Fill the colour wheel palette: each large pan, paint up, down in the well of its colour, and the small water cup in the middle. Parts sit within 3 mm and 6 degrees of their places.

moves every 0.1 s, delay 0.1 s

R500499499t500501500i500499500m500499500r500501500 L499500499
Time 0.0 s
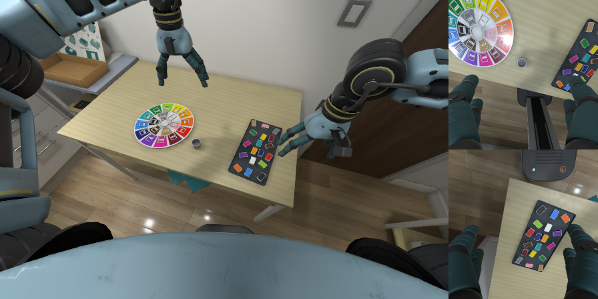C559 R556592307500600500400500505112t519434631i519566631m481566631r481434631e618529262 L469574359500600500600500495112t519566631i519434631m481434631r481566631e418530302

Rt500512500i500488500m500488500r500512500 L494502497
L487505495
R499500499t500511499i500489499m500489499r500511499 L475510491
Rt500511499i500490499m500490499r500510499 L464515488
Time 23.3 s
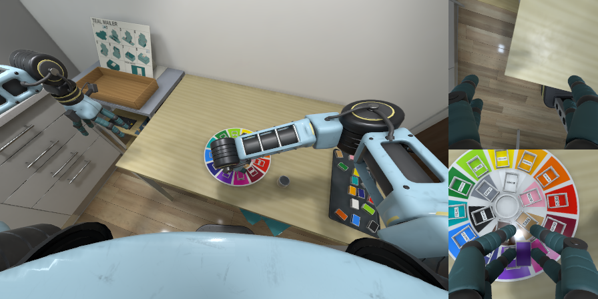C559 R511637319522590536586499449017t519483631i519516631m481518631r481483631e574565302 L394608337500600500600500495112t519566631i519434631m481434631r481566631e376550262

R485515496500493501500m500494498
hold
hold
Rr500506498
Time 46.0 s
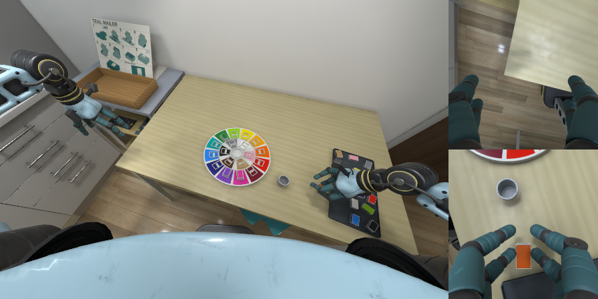C559 R583634298466591524558500581018t519483631i519517631m481518632r481482632e624556214 L394608337500600500600500495112t519566631i519434631m481434631r481566631e376551263

R451498544501480501500m500495498
R450499544501481500500
R450500545501481500500
R451501545501481500500e482496581
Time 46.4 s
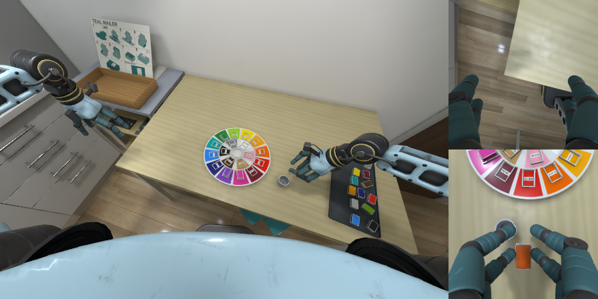C559 R566634313461591515538501593018t519483631i519517631m481517631r481482631e628557241 L394608337500600500600500495112t519566631i519434631m481434631r481566631e376551263

R451501545501481501500r500505499
R452503545501481501500
R453505545501481501500
R457510541501482500500m500495499
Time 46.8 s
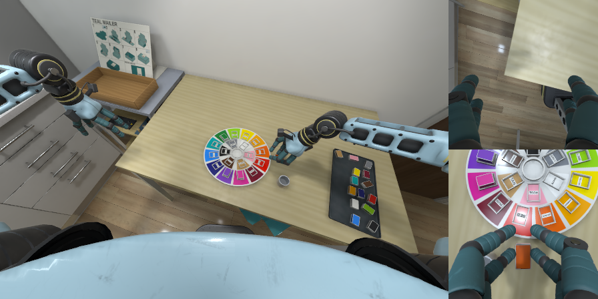C559 R552634326459591507519501598018t519483631i519517631m481517631r481482631e620556268 L394608337500600500600500495112t519566631i519434631m481434631r481566631e376551262

R463514535501483500500
R474518523501486500500r500506498
R485518513501490501500
R495514505501494501500
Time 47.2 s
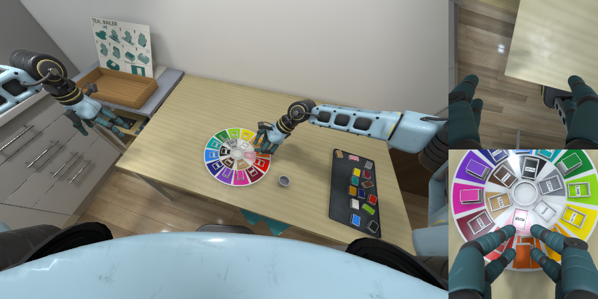C559 R537640339458591497496501600018t519483631i519517631m481517631r481482631e607559285 L394608336500600500600500495112t519566631i519434631m481434631r481566631e376551262

hold
hold
hold
Rm500494498
Rr500506498
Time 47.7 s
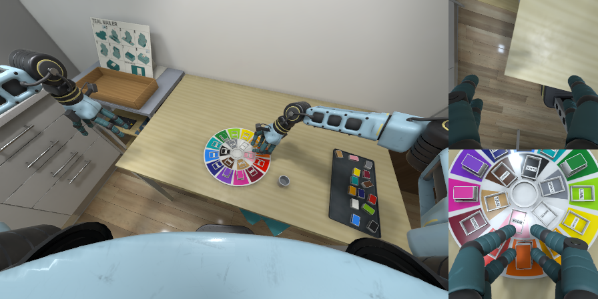C559 R536642340458591496492500600018t519483631i519517631m481518631r481482631e604562287 L394608337500600500600500495112t519566631i519434631m481434631r481566631e376551262

hold
R501499499
hold
R501499499r500507498
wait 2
R501504500500501500500
R501509501500502500500m500493498
R501512500
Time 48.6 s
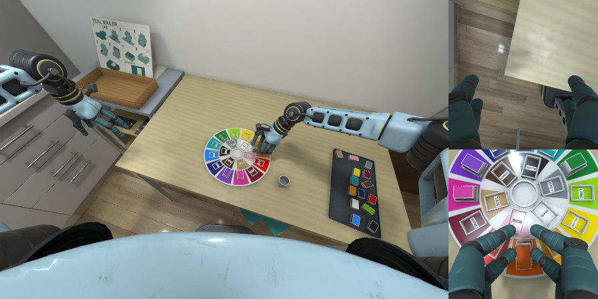C559 R537642340458591497493500600018t519483631i519517631m481517631r481483631e605562287 L394608337500600500600500495112t519566631i519434631m481434631r481566631e376551262

R501512500
R501509499
R500506499
R500503499m500493497
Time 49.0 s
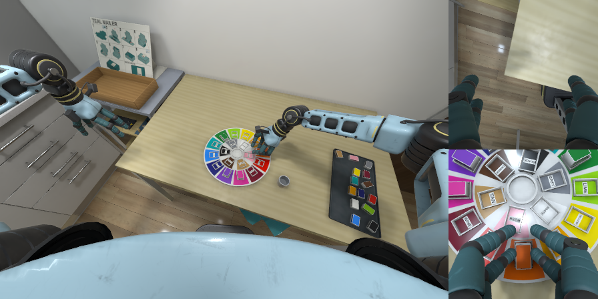C559 R537646340458591497494501600018t519483631i519517631m481517631r481483631e604564288 L394608337500600500600500495112t519566631i519434631m481434631r481566631e376551262

hold
hold
Rr500508499
Rm500493498
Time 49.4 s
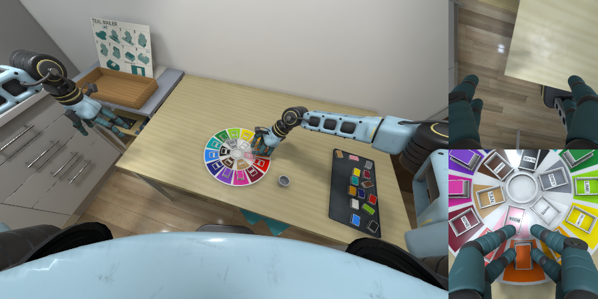C559 R537647340458591497494500600018t519483631i519517631m481517631r481483631e603564288 L394608337500600500600500495112t519566631i519434631m481434631r481566631e376551262

Rt500494500i500506500m500499498r500501499
Rm500500498r500500498
Rm500501499r500499498
Rm500501500r500499499
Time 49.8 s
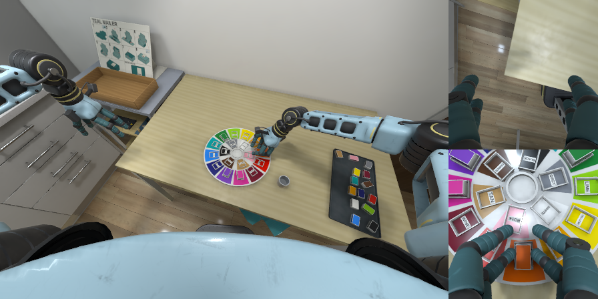C559 R537647340458591497494500600023t519480631i519519631m481518630r481482632e603564288 L394608337500600500600500495112t519566631i519434631m481434631r481566631e376551262

Rm500502500r500499499
Rm500503501r500498500
Rm500503501r500497501
Rm500503501r500497501
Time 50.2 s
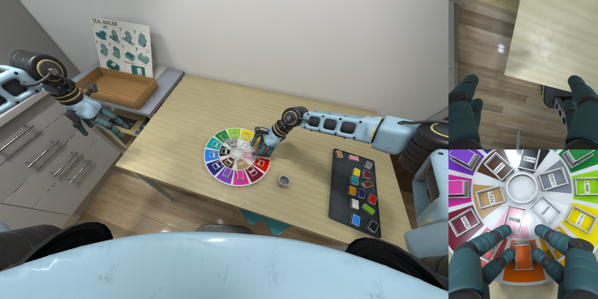C559 R537647340458591497494500600030t519477631i519523631m481520630r481480630e603564288 L394608337500600500600500495112t519566631i519434631m481434631r481566631e376551262

R501499499
R501494499
R502488498500501500500
R506479497501506500500
R513475495501512500500
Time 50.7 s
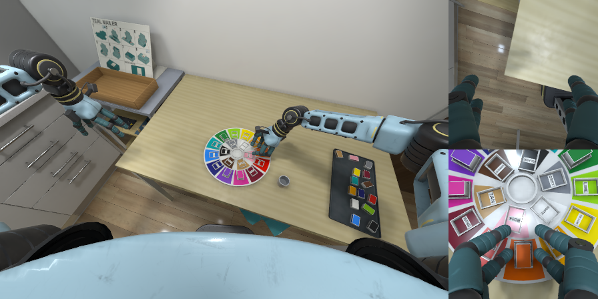C559 R537646340458591497495500600030t519477631i519523631m481523631r481478631e604564287 L394608337500600500600500495112t519566631i519434631m481434631r481566631e376551262

R527476492500520500500e526481476
R538481488500526500500
R545487486500531500500
R548491485500534500500
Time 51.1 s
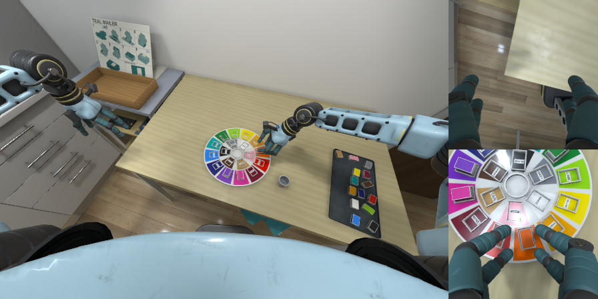C559 R544638338458591506514500599030t519477631i519523631m481523631r481478631e612558280 L394608337500600500600500495112t519566631i519434631m481434631r481566631e376551262

R549494485499536500500
R549496485499537500500
R549497485500537500500
R550498484500536500500
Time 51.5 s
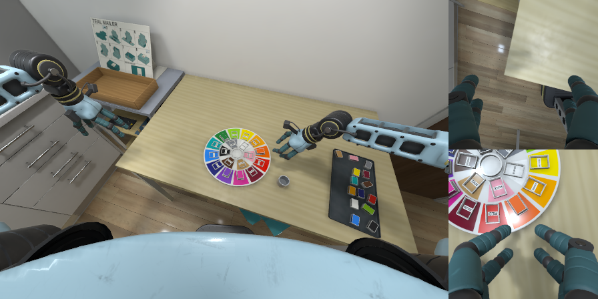C559 R559636335463591521548500588030t519477631i519523631m481523631r481478631e622556265 L394608337500600500600500495112t519566631i519434631m481434631r481566631e376551262

R550499484500536500500
R550499484500536500500
R550499484500537500500
R551499484500537500500
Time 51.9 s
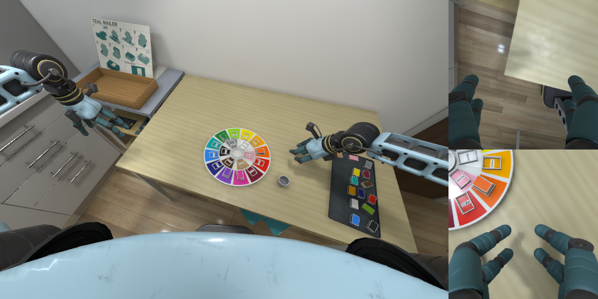C559 R578635330477591536584500555030t519477631i519523631m481523631r481478631e627556249 L394608337500600500600500495112t519566631i519434631m481434631r481566631e376551263

R551499483500537500500
R551500482500536499500
R551500482500536499500
R551500482500536499500e498503475
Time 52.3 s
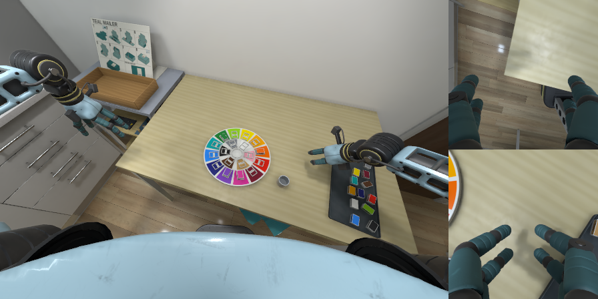C559 R593635325491590542598500520030t519477631i519523631m481523631r481478631e628557236 L394608337500600500600500495112t519566631i519434631m481434631r481566631e376551263

R552500482500537500500e497504478
R551501482500537500500e497506481
R551501481500537500500e498502485
R551501481499536499500e498503488
